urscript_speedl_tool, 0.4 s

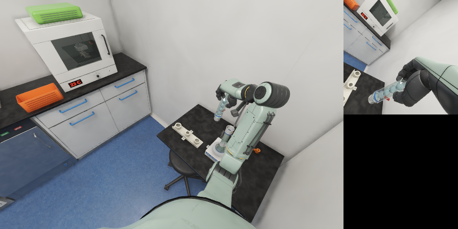R 257 439 514, 13 92 38, -42 -29 86, 32, tips 19 28 149, 31 78 150, 8 80 149, -13 51 67. Base. Camera 883, 0 72 69, 100 0 0

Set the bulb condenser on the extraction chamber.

speedl(in_tool([-0.080, -0.145, -0.044, 0.10, -0.06, 0.31]), a=5)
rq_move(217)
set_thumb([0.000, 0.000, 0.000])
set_index([0.000, 0.000, 0.000])
set_middle([0.000, 0.000, 0.000])
set_ring([0.000, 0.000, 0.000])
set_base([0.000, 0.000, 0.000])
